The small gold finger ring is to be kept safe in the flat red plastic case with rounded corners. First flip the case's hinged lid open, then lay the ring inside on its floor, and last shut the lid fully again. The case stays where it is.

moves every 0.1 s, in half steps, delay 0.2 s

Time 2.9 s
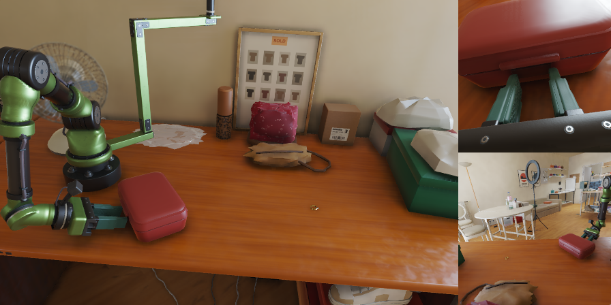C530 R443647410579541546551500414038e408548406

R532394519498500506500
R543412527496500508500
R551426531494500510500
R557438533494500510500
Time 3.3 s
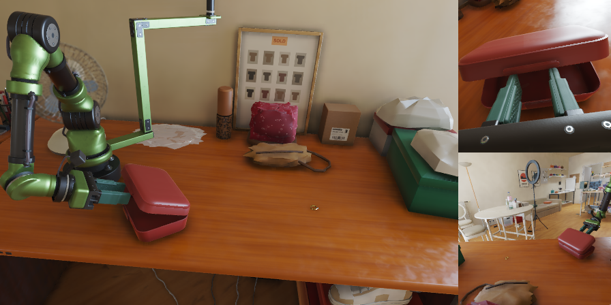C530 R449625413577544545551500414038e409531429

R563448536494500510500
R567460538494500512500
R569472540494500514500
R551482529494500512500
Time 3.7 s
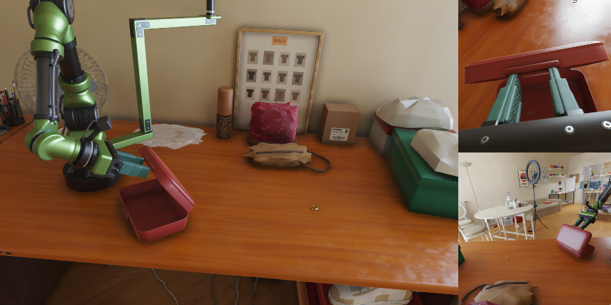C530 R461613421573553543551500414038e409524449

R524492513
hold
hold
hold
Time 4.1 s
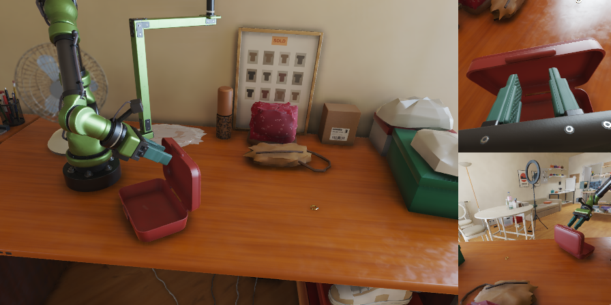C530 R470610426569559541551500414038e407523455

hold
hold
R528480503500502500500
R560460506500504502500
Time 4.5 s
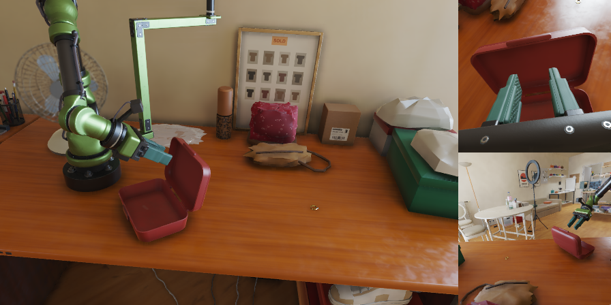C530 R470610426570559541551500414038e407523455

R588456506498510504500
R604464507498514504500
R612478507500518504500
R614492507500518504500
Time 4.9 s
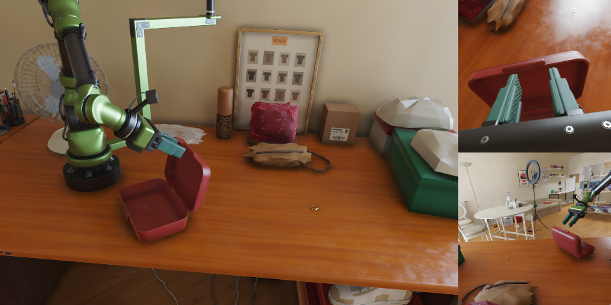C530 R484603427570561537546500411038e408522458

R614506507498518504500
R614516505498518504500
R614526505498518506500
R612534505498518506500
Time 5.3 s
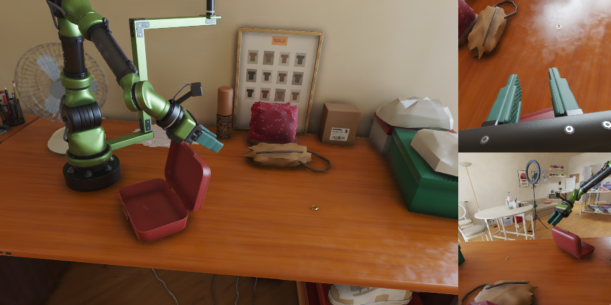C530 R508602429572564528535501406038e416524452

R608540507498518504500
R606546505498518504500
R604552505498518506500
R602558503498518506500
